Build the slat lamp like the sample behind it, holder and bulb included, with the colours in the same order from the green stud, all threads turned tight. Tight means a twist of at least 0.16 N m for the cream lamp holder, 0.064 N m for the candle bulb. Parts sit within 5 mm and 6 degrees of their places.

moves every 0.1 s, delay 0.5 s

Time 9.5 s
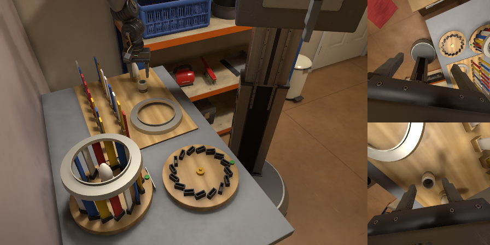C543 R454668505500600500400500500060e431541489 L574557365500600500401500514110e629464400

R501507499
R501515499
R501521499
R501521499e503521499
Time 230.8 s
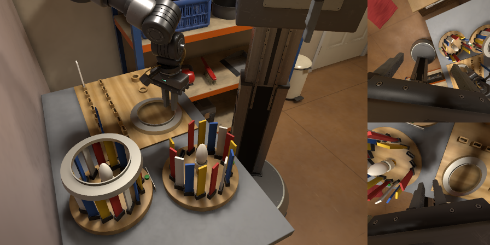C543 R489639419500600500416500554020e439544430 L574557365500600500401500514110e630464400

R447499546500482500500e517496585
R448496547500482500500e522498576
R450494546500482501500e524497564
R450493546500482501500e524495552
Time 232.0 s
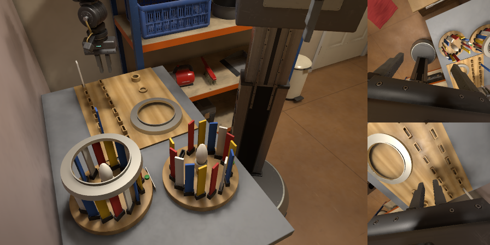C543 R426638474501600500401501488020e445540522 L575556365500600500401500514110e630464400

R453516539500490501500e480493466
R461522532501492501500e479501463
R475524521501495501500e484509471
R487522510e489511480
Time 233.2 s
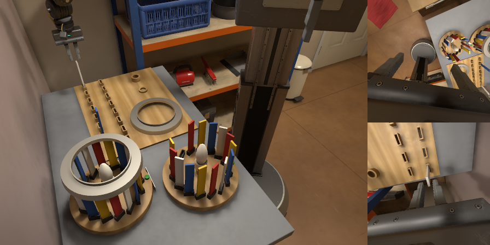C543 R385647509500600500411500455020e437538508 L574557365500600500401500514110e630464400

R498514500
R499512501e504522505
R500510500e507528510
R503509499500500500480e507526510
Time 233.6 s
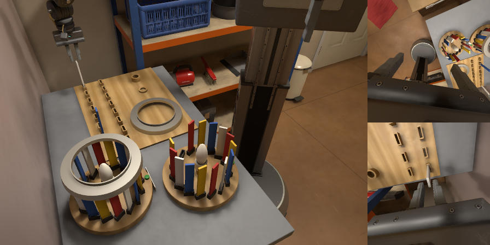C543 R386649509500600500411500454020e437539508 L574557365500600500401500514110e630464400

R503505500e503515505
R502503500
hold
hold
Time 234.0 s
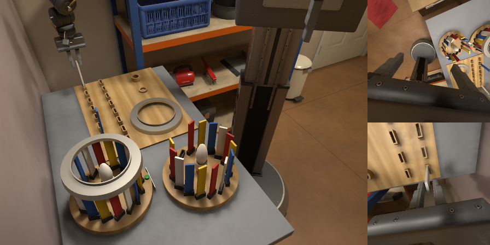C543 R385655509500600500411500454020e437545507 L574557365500600500401500514110e630464400

hold
hold
hold
hold
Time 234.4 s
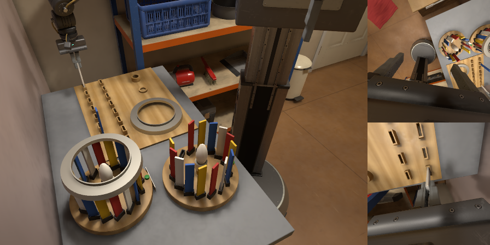C543 R386657509499600500411500454005e439552510 L574556365500600500401500514110e630464400

hold
R500491500
R500480500
R504470497500501500500e502469510
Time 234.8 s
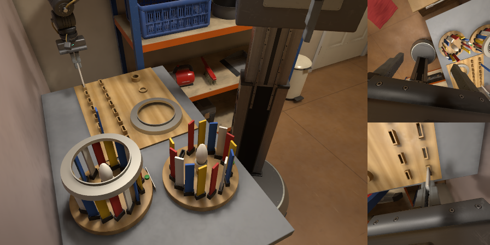C543 R386657509499600500411500454005e439552510 L575557365500600500401500514110e630464400

R511467492500502500500e504462512
R522467481500503499500e507461515
R532470470499505499500e511469518
R541474461500507500500e513477520
R546478457500508500500e513485520
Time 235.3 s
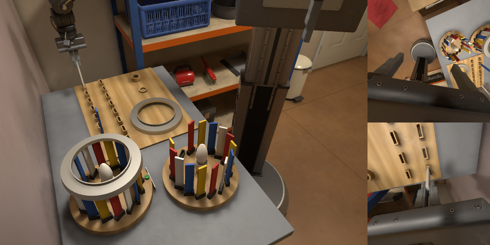C543 R386654509500600500411500454005e439549511 L574557365500600500401500514110e630464400

R548485456499509499500e509493513
R548488455499509499500e505500507
R549491455500510499500
R550493453500511500500
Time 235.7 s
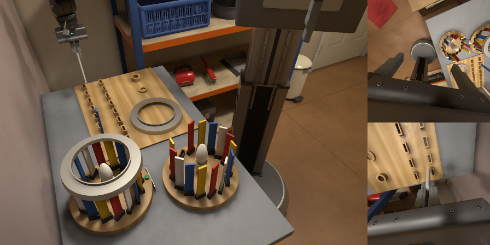C543 R393641502500600500409500458005e442535517 L575557365500600500401500514110e630464400

R550496454500511499500
R550498454500511499500e486510479
R550500454500511499500
R550500453499512500500
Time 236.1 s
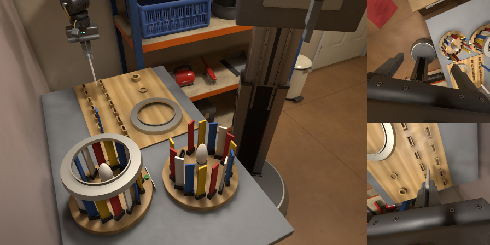C543 R412634485499600500405500469005e446531523 L574557365500600500401500514110e629464400

R550500454500512500500
R550500455500512499500
R551500454500511499500
R550500455500511500500
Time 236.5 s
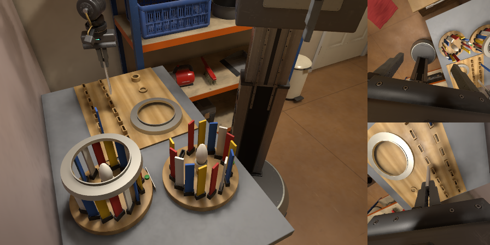C543 R432631466500600501401500484005e443533518 L575557365500600500401500514110e630464400

R549500455500511500500
R549500455500511500500e497516413
R550502454500511499500e507510408
R550504454500510500500e517499403
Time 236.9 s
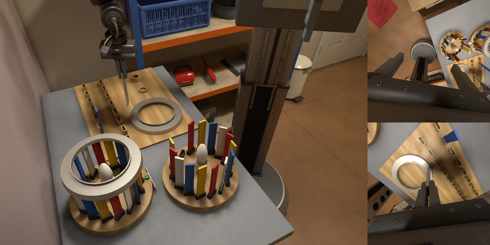C543 R452631447499600500400499500005e434537499 L574556365500600500401500514110e630464400

R550508456500509500500e528492404
R549511456500508500500e535485409
R542517462500506500500e536496428
R534521470500504500500e530508449
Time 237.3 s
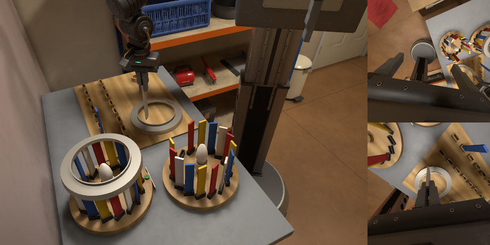C543 R472632429500600500401500515005e430545467 L574557365500600500401500514110e630464400

R522524482e521516470
R509521492499501499500
R501513498
R500505500
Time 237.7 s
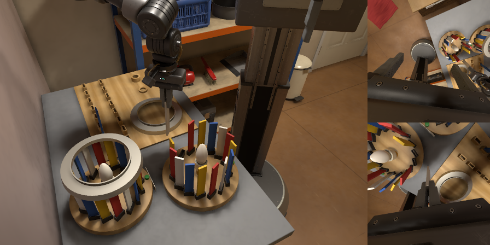C543 R492635411500600500404499527005e439543428 L574557365500600500401500514110e629464400

hold
hold
hold
hold
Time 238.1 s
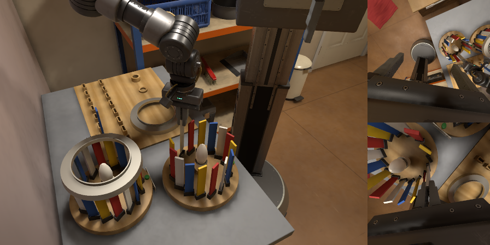C543 R502644402499600501405499531005e449547413 L575557365500600500401500514110e630464400

hold
R499501501
R500502501
R500503501
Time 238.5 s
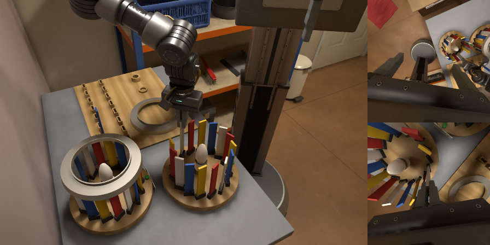C543 R502645402500600500405500531005e449548413 L574557365500600500401500515110e630464400

R501504500
R500505500
R500506500
R500506500
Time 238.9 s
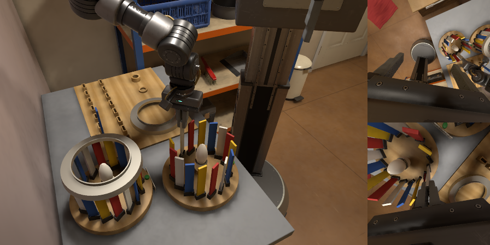C543 R502645402500600500405500531005e449548413 L574557365500600500401500514110e630464400

R500505500
R500505500
R501505500
R501505500
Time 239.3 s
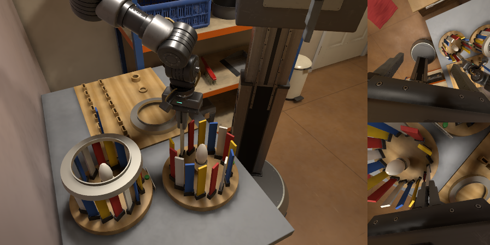C543 R502647402500600500405500531005e449550413 L575557365500600500401500514110e630464400

R500505500
R500505501
R500505501500500500515
R500503500
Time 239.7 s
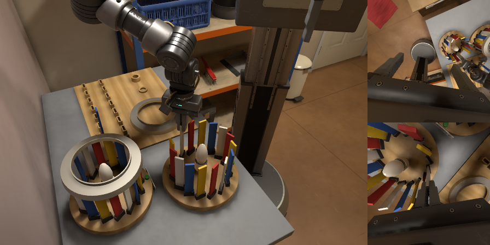C543 R501649402500600500405500531005e449551414 L574557365500600500401500514110e630464400

hold
hold
hold
hold
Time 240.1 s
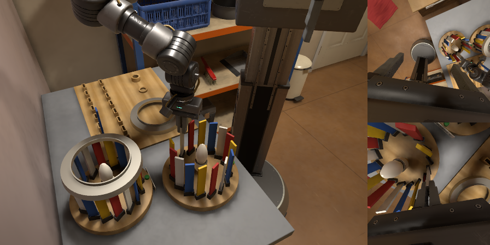C543 R502651402500600500405500531005e449553414 L574557365500600500401500514110e630464400

hold
R500490500
R500481500
R499473501
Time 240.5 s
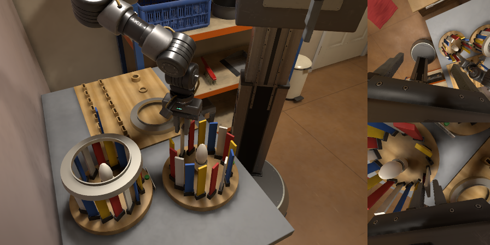C543 R502652402500600500405500531020e449554414 L574557365500600500401500514110e630464400

R496472502500499500500
R485472505500495500500
R473474509500492500500e479476530
R458477514500488500500
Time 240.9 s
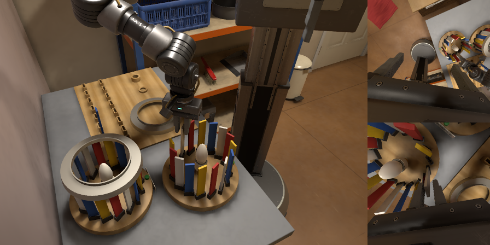C543 R502651402500600500405500531020e449553414 L574557365500600500401500514110e630464400

R448481518500485500500
R442487521501482500500
R440493522501481500500
R439498522500479500500
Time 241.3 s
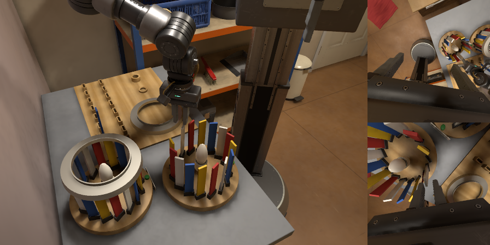C543 R499640403500600500404500528020e446545417 L575557365500600500401500514110e630464400

R440501521500479501500
R440503521500479501500
R441506521500480501500
R441512521500481500500
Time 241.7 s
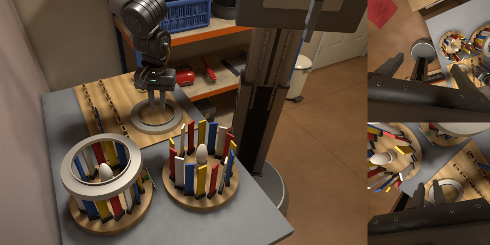C543 R480632409500600500400500509020e434539441 L574557365500600500401500514110e630464400

R444518520500483501500
R452523517500487501500
R462526513500491501500
R477525507500495501500
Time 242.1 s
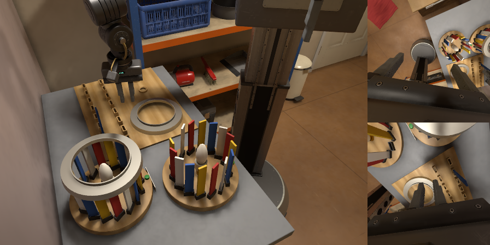C543 R455632418500600500402500481020e429542468 L574557365500600500401500514110e630464400

R489521503
R497512500
hold
R501500500
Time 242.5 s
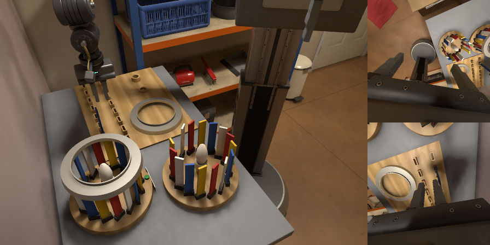C543 R433639427500600500409501459020e430544481 L574557365500600500401500514110e630464400

hold
hold
hold
R500508499500499500500
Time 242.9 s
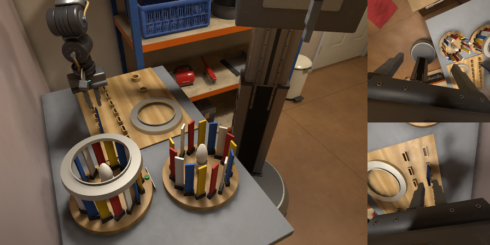C543 R426647429500600501411500455020e430544479 L574557365500600500401500514110e630464400

R500517499
R500522500
R500521500
R500515500
